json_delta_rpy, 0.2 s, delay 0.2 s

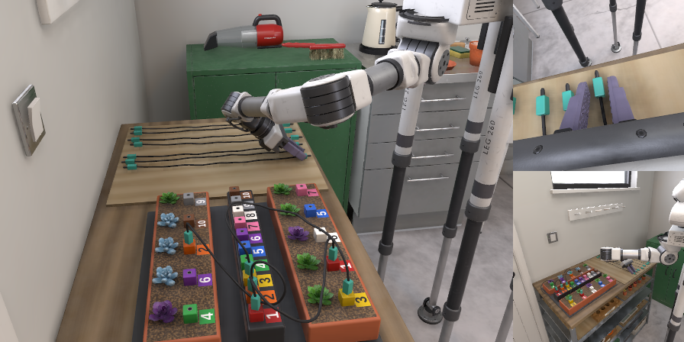R 480 -148 24, -74 21 -64, 27 96 0, 24. Base. Camera 1015 884 609, -32 -81 -48, -93 37 -1

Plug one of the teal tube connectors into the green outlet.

{"arm": {"position": {"x": -0.2, "y": 0.1, "z": -0.3}, "rotation": {"roll": 0.0, "pitch": 0.0, "yaw": 0.3}, "grip": 0.00}}
